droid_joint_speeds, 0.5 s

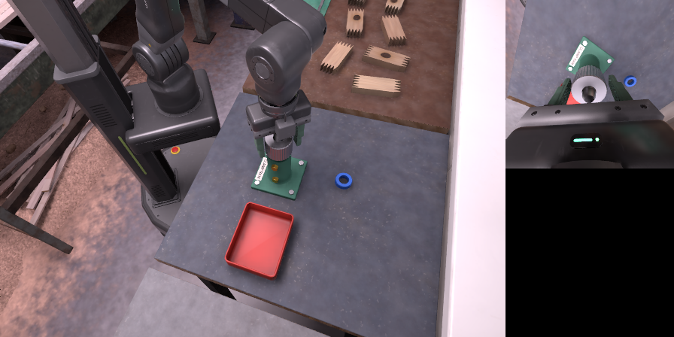R joints 55 27 80 0 73 31, 285 -432 129, 0 0 -100, 100 8 0, 71. Torso joints 369. Camera 182 -814 674, 5 53 -85, 97 -24 -9

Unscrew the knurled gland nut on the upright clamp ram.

[0.00, -0.01, 0.01, 0.00, -0.02, 2.04, 0.36, 0.000]
